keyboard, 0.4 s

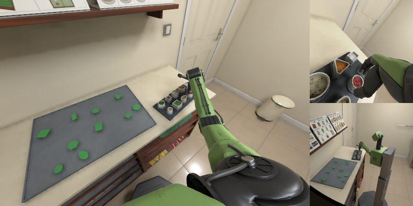R 267 516 593, 2 100 -1, 57 0 82, 51, tips 14 12 124, 24 78 126, 6 78 125, -10 42 57. Base. Head -18 48. Camera 592, 0 74 67, 100 0 0

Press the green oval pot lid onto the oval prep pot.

> a86 r16 s7 q15 thumb 0 1 0 middle 0 -1 0 ring 0 -1 5
